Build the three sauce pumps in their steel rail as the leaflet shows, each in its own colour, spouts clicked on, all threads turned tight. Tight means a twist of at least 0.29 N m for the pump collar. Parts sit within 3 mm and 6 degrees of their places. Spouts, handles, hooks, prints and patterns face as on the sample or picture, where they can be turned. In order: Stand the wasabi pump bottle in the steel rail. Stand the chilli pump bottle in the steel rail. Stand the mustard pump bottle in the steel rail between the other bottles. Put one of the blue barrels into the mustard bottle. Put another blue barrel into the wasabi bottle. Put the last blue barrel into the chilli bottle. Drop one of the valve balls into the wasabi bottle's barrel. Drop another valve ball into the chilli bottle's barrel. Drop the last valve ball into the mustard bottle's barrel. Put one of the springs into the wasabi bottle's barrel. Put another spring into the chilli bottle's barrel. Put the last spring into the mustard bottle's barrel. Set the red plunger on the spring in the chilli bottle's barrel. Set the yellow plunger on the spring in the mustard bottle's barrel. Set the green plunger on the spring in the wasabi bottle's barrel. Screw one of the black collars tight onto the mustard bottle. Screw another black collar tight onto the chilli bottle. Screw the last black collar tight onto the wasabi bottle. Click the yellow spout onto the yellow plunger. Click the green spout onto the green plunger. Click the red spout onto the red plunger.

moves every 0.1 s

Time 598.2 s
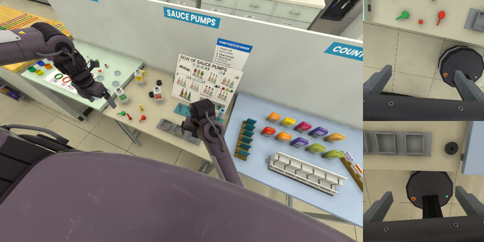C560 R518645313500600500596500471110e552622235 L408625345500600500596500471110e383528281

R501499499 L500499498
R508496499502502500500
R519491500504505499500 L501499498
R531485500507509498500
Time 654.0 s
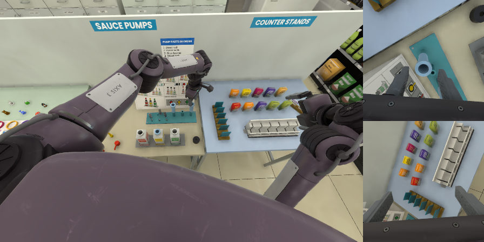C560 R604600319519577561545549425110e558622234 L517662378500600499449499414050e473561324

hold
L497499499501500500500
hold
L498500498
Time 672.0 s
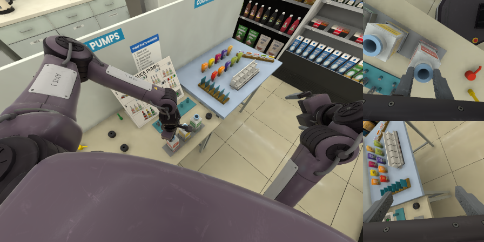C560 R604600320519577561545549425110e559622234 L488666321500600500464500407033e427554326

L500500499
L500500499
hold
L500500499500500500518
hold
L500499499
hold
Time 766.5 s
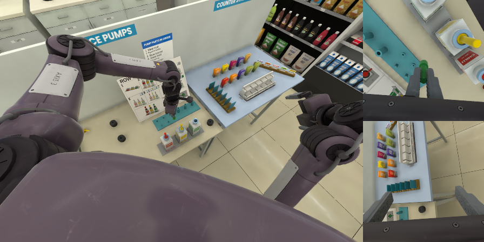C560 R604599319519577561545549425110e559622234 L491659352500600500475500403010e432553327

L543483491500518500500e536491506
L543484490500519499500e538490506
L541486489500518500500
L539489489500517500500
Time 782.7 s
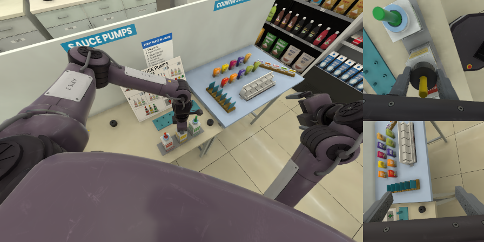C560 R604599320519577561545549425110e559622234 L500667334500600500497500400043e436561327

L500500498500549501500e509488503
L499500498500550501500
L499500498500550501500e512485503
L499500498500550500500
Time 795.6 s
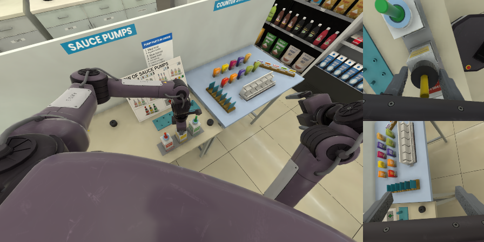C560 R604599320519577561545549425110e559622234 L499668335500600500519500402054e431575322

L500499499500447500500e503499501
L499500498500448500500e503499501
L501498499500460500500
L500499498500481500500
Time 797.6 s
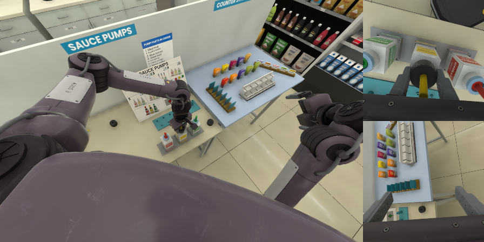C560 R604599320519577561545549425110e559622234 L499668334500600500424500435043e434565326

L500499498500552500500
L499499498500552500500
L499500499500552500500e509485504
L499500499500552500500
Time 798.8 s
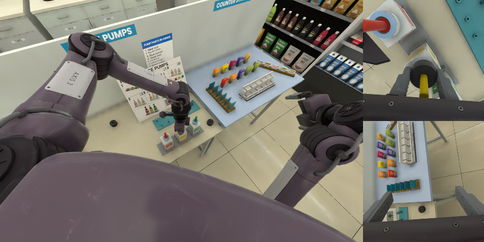C560 R604600320519577561545549425110e559622234 L499669334501600500522500597043e440554329

L499500499500552501500e502501500
L499500499500552500500
L498500500500552500500
L499500500500548500500
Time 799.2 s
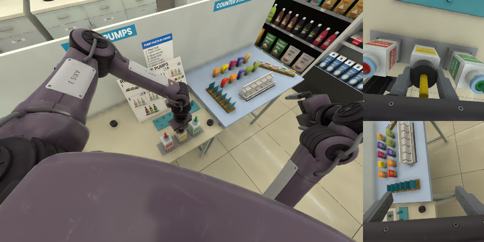C560 R604600320519577562545549425110e558622234 L499669334501600500585500552043e442552329

L499500500500530501500
L499500500501510501500
hold
L499500500500500500500
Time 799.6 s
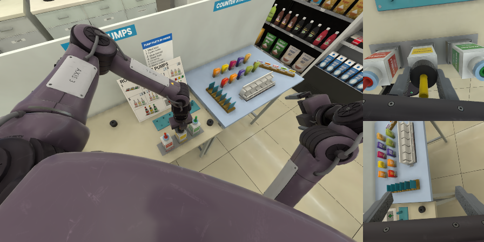C560 R604600320519577561545549425110e558622234 L499669334500600500593500537043e443550329

hold
hold
L499500499501500500511
hold
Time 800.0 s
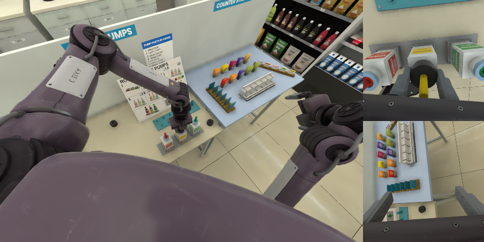C560 R604600320519577561545549425110e558622234 L499669334501600500593500536043e443550329

L499499500
hold
hold
hold
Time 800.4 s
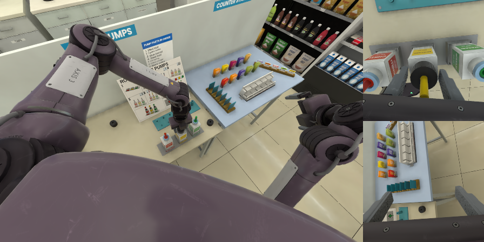C560 R604600320519577561545549425110e558622234 L499669334500600500593500537054e443550329

L500499498500496500500
L500499498500478500500
L500500499500460500500
L500500499500451500500
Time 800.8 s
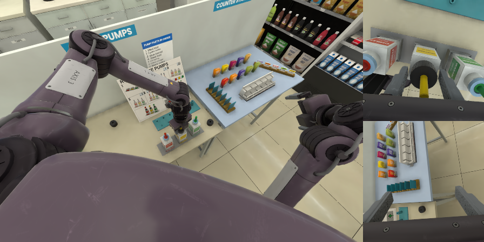C560 R604600319519577561545549425110e558622234 L499669334500600500570500571054e441553329

L499500499500450500500
L499499499500450500500
L500499499500449500500
L500500499500449500500
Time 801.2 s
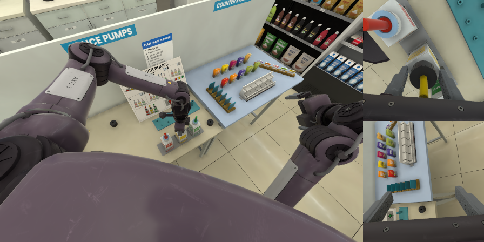C560 R604600319519577561545549425110e558622234 L499669334500600500509500600054e437559328

L500500499500450500500
L500499499500450500500
L500499499500450500500e497510498
L499500499500450500500
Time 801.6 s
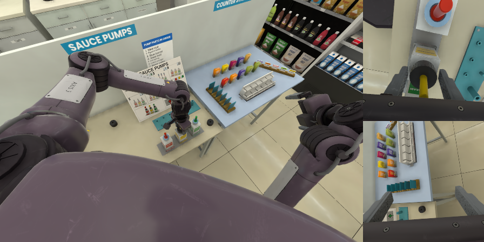C560 R604599320519577561545549425110e559622234 L499669334500600500430500571054e435564326

L499499499500449500500
L500499499500449500500
L500500499500450500500
L500500499500450500500
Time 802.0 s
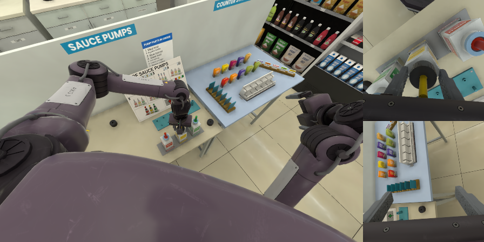C560 R604599320519577561545549425110e559622234 L499669334500600500400500501054e432569325

L500499499500450500500e500509497
L499499499500449501500
L500499499500449501500
L500500499500450500500
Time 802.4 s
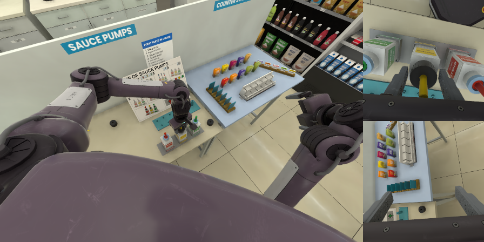C560 R604599320519577561545549425110e559622234 L499669334500600500428500431054e431574323

L500500499501450500500
L499499499500449500500e501500500
L500499499500450500500
L500499499500450500500e502497502
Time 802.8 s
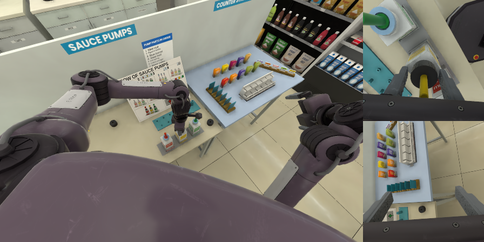C560 R604599320519577561545549425110e559622234 L499669334500600500497500400054e431576322

L500500498500449500500e502498502
L500499500500449500500
L500499499500453500500e502500500
L499499499500471500500
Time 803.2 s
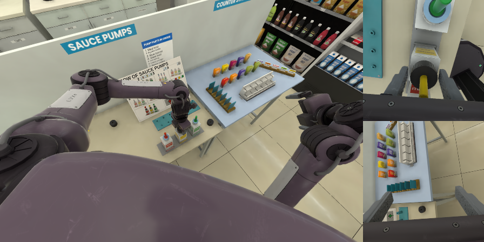C560 R604599320519577561545549425110e559623234 L499669334500600500563500422054e431576322

hold
hold
hold
L500499498500500500484
L499499497500504500500
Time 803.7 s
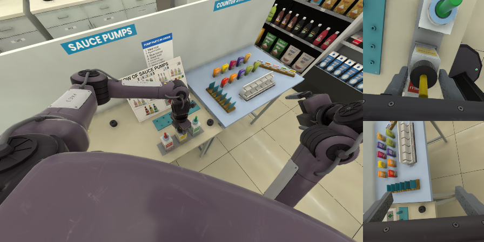C560 R604599320519577561545549425110e559622234 L499669334500600500566500425054e431575322

L499500498500523500500e503493504
L499500499500543500500
L500499499500552500500
L500499499500553500500
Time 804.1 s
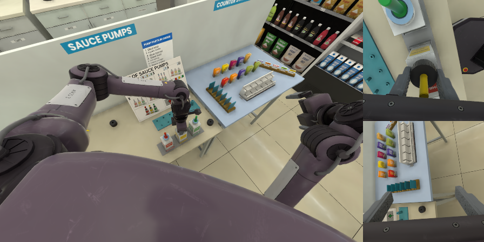C560 R604599320519577561545549425110e559622234 L499669334500600500506500400043e432572324

L500499498500553500500e505487505
L500499498500553499494
L500499497500554500500
L500500497500555500500
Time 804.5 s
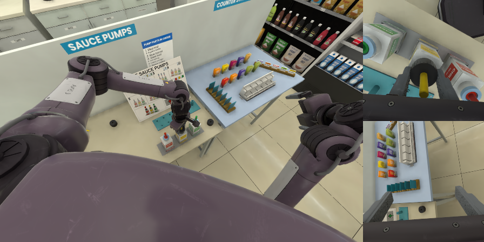C560 R604599319519577561545549425110e559622234 L499669334500600501433501425043e433567325

L501500496499556500500e507488504
L500500496499557500500e510485505
L499500497499556501500
L498500498500556501500
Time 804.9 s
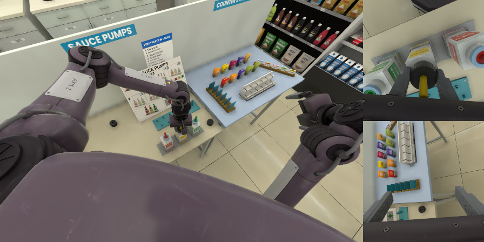C560 R604599319519577561545549425110e559622234 L499669334500600500400500499043e436561327

L498500498500556500500
L498500498500555500500
L498500499500556500500e512486503
L499500499500556500500
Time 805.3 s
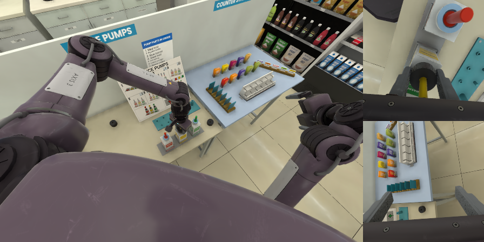C560 R604599320519577562545549425110e559622234 L499669333500600500431500573044e439555329

L500500499500556500500e506495501
L500499499500552500500e502501500
L500499499500532500496
L500499498500512500500
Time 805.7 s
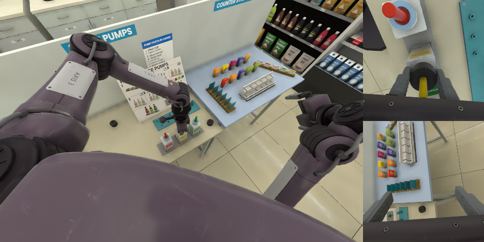C560 R604600319519577561545549425110e559622234 L499670333500600500481500598044e441554329

L500499498500504500500
L500499498500502500493
L500499498500502499504
hold
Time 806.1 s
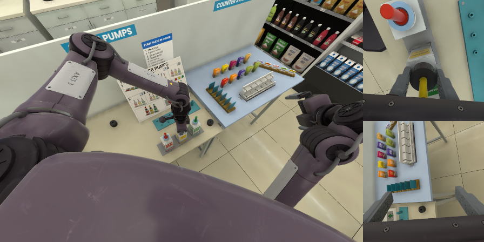C560 R604600319519577561545549425110e558622234 L499670333500600500483500599043e441554329

hold
L500500498499512500500e501502500
L500500498499521500500e501504500
L500500498500516500500
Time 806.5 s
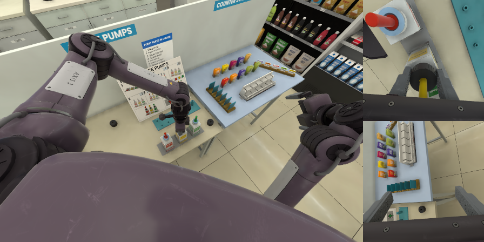C560 R604599319519577561545549425110e559622234 L499669334500600500501500600043e440554329

L501499498500507500500
hold
hold
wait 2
L500500498499501499490
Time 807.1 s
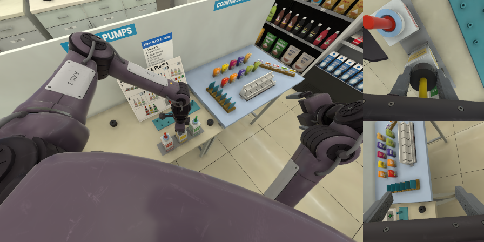C560 R604599319519577561545549425110e559622234 L499669333499600500504500600042e441554329

hold
hold
hold
hold
hold
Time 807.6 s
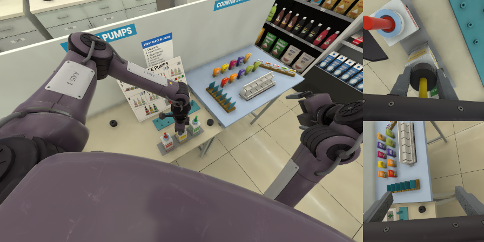C560 R604599319519577561545549425110e559622234 L499669333500600500504500600042e440554329

L501499498500507500500
L501499498500517500500
L501499498500520500500
L500499498500513500500
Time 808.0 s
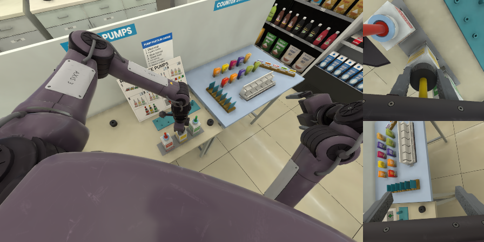C560 R604599319519577561545549425110e559622234 L499669334500600500515500599042e441553329

hold
hold
L500500497499506500519
hold
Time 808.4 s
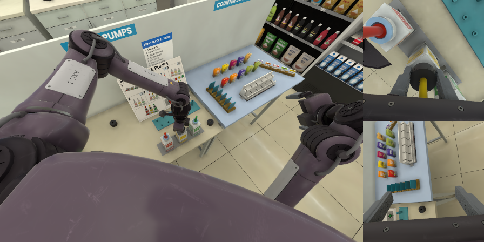C560 R604599319519577561545549425110e559622234 L499669334500600500520500598042e441553329

hold
hold
L500499500
hold
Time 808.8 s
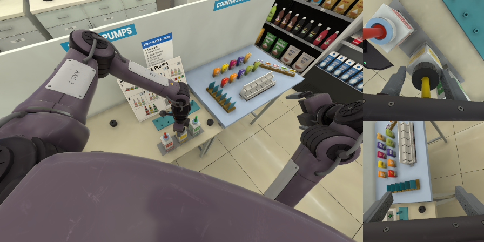C560 R604599319519577561545549425110e559622234 L499669333500600499524501597061e442552329

hold
hold
hold
L500488499
L500475499
